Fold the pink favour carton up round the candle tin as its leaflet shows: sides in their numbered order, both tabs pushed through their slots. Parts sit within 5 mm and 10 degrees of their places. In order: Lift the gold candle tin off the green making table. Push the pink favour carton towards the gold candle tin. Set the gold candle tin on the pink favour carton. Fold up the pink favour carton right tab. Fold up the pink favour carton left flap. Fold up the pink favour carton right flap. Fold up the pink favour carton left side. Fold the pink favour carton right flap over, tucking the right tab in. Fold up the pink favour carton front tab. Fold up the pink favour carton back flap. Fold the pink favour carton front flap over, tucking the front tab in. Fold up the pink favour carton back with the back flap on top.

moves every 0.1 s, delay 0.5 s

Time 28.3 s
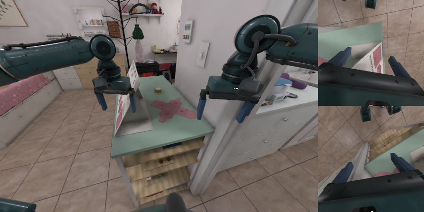C535 R550559310499600500401499511110e614517272 L464567331500600500401500511110e400523294 E507535

hold
E509502
E532506
E565512
E598519
E623524
E636526
E636526
E622523
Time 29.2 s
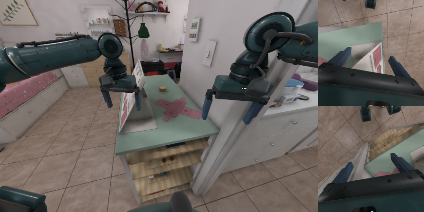C535 R557558306500600501402499519110e617517264 L472567334500600500402500519110e405523301 E511535

E596518
E560512
hold
hold
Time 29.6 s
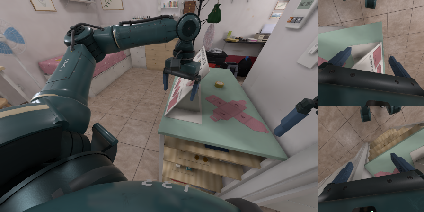C541 R590556269500600501425499566110e621515202 L531564336500600500425500566110e457521341 E542541

hold
hold
hold
hold
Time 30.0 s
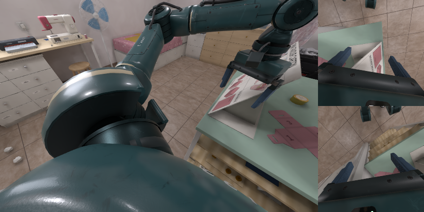C546 R601554232500600501456499590110e603513158 L572562317500600500456500590110e506519350 E565546

E499500
E488498
E464496
E432493
E400490
E375487
E360485
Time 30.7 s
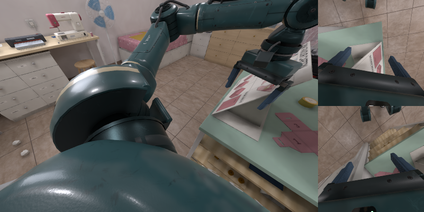C546 R601554230500600501458499591110e601513156 L574562316500600500458500591110e508519350 E566546

E357485
E367486
E388489
E418492
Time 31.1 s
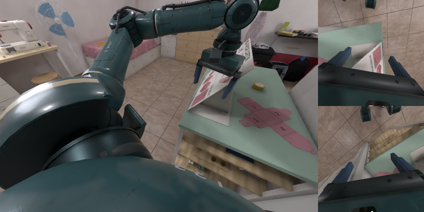C544 R595555260500600501432499573110e618513189 L543563332500600500432500574110e470519346 E548544

E452495
hold
hold
hold
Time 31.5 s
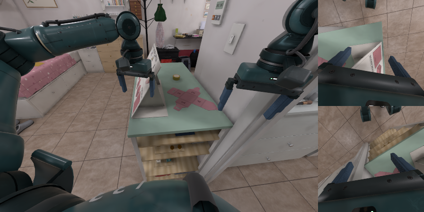C540 R559556305500600501402499521110e618515261 L474565335500600500402500521110e407521304 E513540

hold
hold
hold
hold
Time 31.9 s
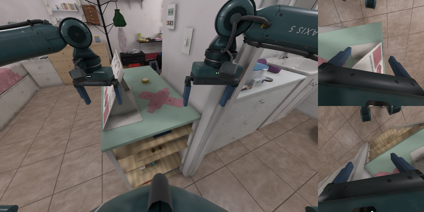C539 R540557315499600500400499500110e607515285 L451565326500600500400500500110e392521282 E500539

B500502501
B499505502
B498509504
B498512506
B498515507
B497518508
B497522509
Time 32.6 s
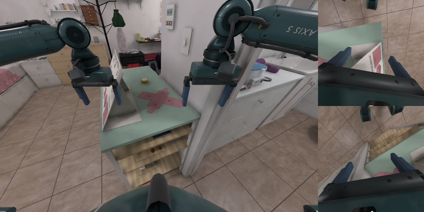C539 R539557315499600500400499499110e607516286 L450565326500600500400500499110e392521281 E500539

B496524511
B496526512
B495529513
B495531514
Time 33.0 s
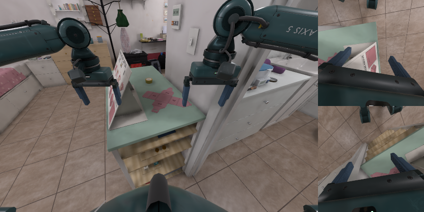C539 R539557315499600500400499499110e608515285 L450565326500600500400500499110e393521281 E500539

B494533515
B494534516
B494535516
B494537517
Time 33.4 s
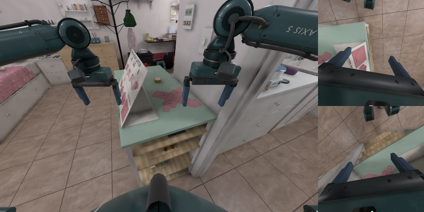C539 R539557315499600500400499499110e609516285 L450565326500600500400500499110e394521281 E500539

B494538517
B494538517
B493538517
B493537518
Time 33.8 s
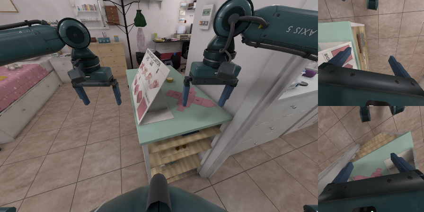C539 R539557315499600500400499499110e609516285 L451565326500600500400500499110e394521282 E500539

B494537517
B494536516
B494535516
B494534516
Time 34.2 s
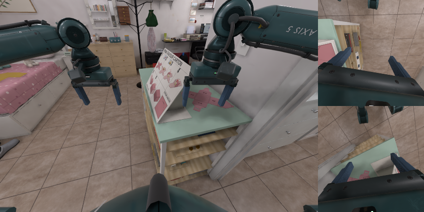C539 R539557315499600500400499499110e607516286 L451565326500600500400500499110e392522281 E500539

B495532515
B495530514
B495528513
B496526511
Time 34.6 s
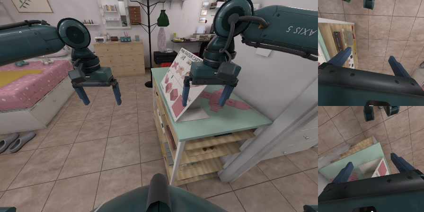C539 R539557315500600500400500499110e609515285 L451565326500600500400500499110e394521282 E500539

B497523510
B497520509
B497517508
B497514507
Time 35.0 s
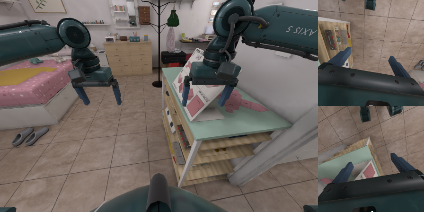C539 R539557315500600500400500499110e607515286 L451565326500600500400500499110e392521281 E500539

B498510505
B499507503
B500504502
B502502501
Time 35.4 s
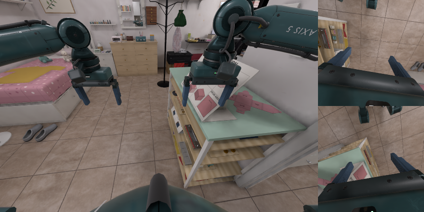C539 R539557315500600500400500499110e608515286 L451565326500600500400500499110e393521281 E500539

B507504501
B515509502
B524514504
B531518505
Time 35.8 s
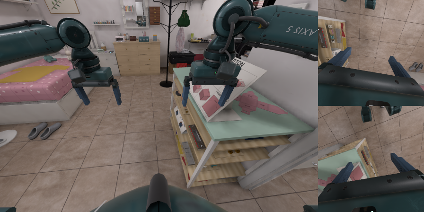C539 R539557315500600500400500499110e607515286 L451565326500600500400500499110e392522281 E500539

B538522507
B544526508
B550529508
B553531508
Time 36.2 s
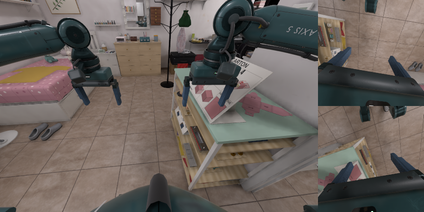C539 R539557316499600501400499499110e608516284 L450565326500600500400500499110e393522280 E500539

B556532509
B557533510
B557533510
B556533509
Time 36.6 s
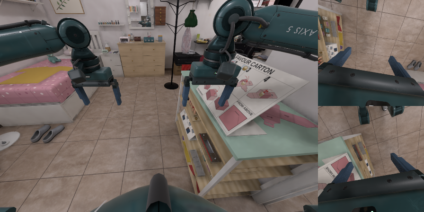C539 R539557315499600501400499499110e609516283 L450565326500600500400500499110e394521278 E500539

B554531509
B551529509
B546527508
B541524507
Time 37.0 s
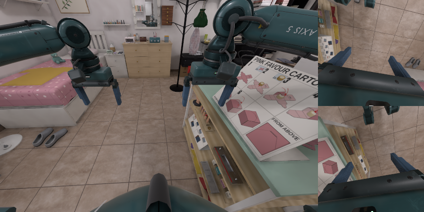C539 R539557315499600500400499499110e609515282 L450565326500600500400500499110e394521278 E500539

B534520506
B527515504
B519510503
B511506502
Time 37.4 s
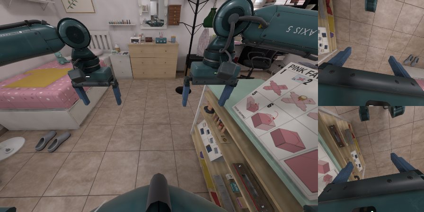C539 R539557315499600500400499499110e609515283 L451565326500600500400500499110e394521278 E500539

hold
B503501498
B507502496
B514504495
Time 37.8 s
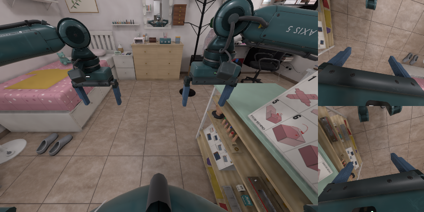C539 R539557315500600500400500499110e607515285 L451565326500600500400500499110e392521280 E500539

B519505493
B523506491
B527507489
B532508487
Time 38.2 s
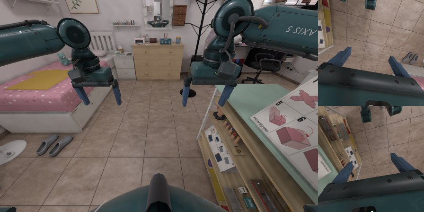C539 R539557316499600501400499499110e607516286 L450565326500600500400500499110e392522280 E500539

B536509485
B540510484
B543511483
B547512481
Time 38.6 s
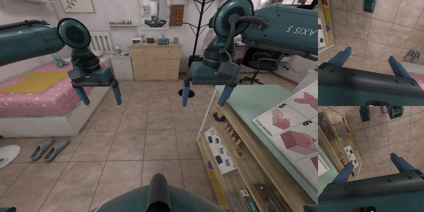C539 R539557315499600501400499499110e607516285 L450565326500600500400500499110e392522279 E500539

B551513479
B554513478
B557514477
B559515476
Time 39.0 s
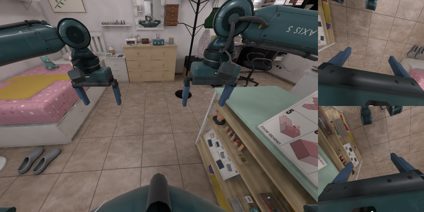C539 R539557315499600500400499499110e607516284 L450565326500600500400500499110e392522278 E500539

B562516475
B565516474
B567516473
B568516472
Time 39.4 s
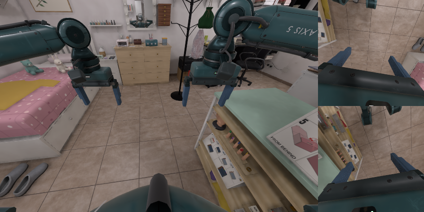C539 R539557315499600500400499499110e607516286 L451565326500600500400500499110e392521281 E500539

B569517472
B570517472
B571517471
B571517471
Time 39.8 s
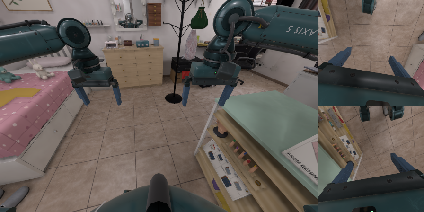C539 R539557315499600501400499499110e607516286 L451565326500600500400500499110e392522281 E500539

B571517471
B570517472
B570517472
B569517472
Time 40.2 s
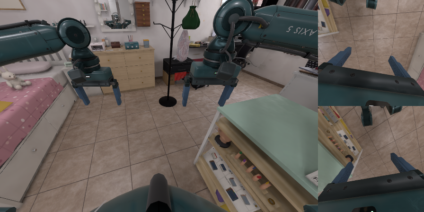C539 R539557315499600500400499499110e607516283 L451565326500600500400500499110e392521275 E500539

B567516472
B565516473
B564515474
B561515475
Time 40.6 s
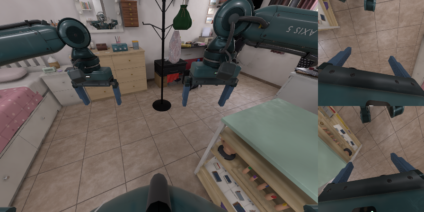C539 R539557315499600500400499499110e607516283 L451565326500600500400500499110e392522276 E500539

B559515476
B556514478
B552513479
B549512480
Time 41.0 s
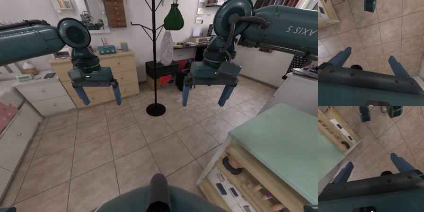C539 R539557315499600500400499499110e607516286 L450565326500600500400500499110e392521281 E500539

B546511481
B543511483
B538510484
B534509486
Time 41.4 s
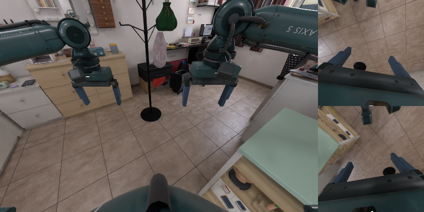C539 R539557315499600500400499499110e607515283 L451565326500600500400500499110e392521277 E500539

B530508488
B525506490
B521505491
B516504493
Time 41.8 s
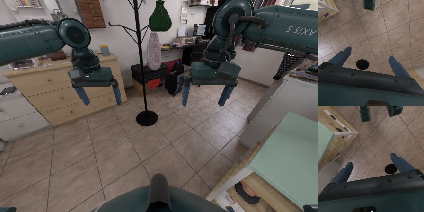C539 R539557315499600500400499499110e607515285 L450565326500600500400500499110e392521280 E500539

B511503495
B507502498
hold
hold
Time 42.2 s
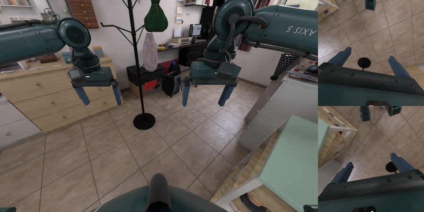C539 R539557315499600500400499499110e607515285 L451565326500600500400500499110e392521280 E500539

hold
hold
hold
hold
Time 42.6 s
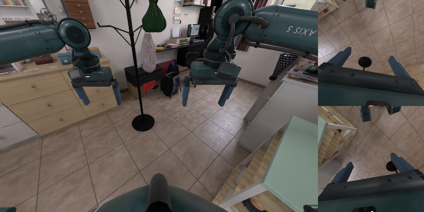C539 R539557315499600500400499499110e607516286 L451565326500600500400500499110e392521281 E500539

B502501496
B505503491
B509505486
B512507481
B515508475
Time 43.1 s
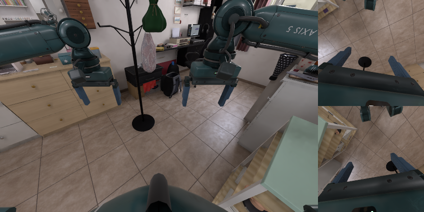C539 R539557315499600500400499499110e607516286 L451565326500600500400500499110e392521281 E500539

B519510469
B522511465
B524513460
B527514455
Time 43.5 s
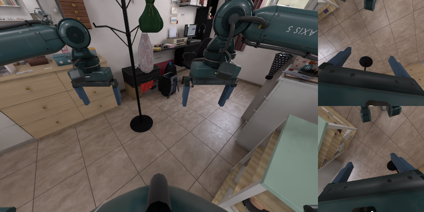C539 R539557315499600500400499499110e607516286 L451565326500600500400500499110e392521279 E500539

B530516451
B533517447
B535518443
B538519439
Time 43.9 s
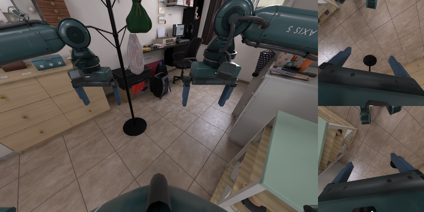C539 R539557315499600500400499499110e607516286 L451565326500600500400500499110e392521278 E500539

B541520434
B542520432
B544521428
B546522426
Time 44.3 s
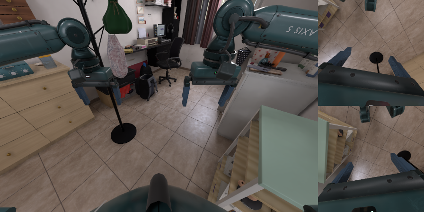C539 R539557315499600500400499499110e607516286 L451565326500600500400500499110e392521281 E500539

B547523424
B549524421
B550524419
B551524419
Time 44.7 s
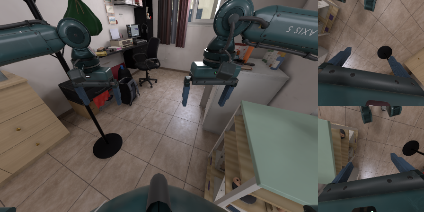C539 R539557315499600500400499499110e607516286 L451565326500600500400500499110e392521275 E500539

B552525417
B552525416
B552525417
B552524417
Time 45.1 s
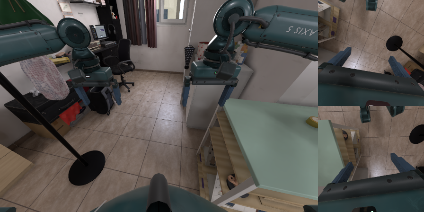C539 R539557315499600501400499499110e607516286 L451565326500600500400500499110e392522281 E500539

B552524417
B551525417
B551525418
B550524420
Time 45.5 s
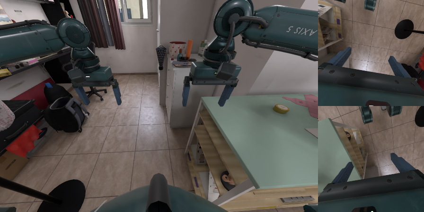C539 R539557315499600500400499499110e607516286 L451565326500600500400500499110e392521281 E500539

B549523422
B547522424
B546522426
B543522429
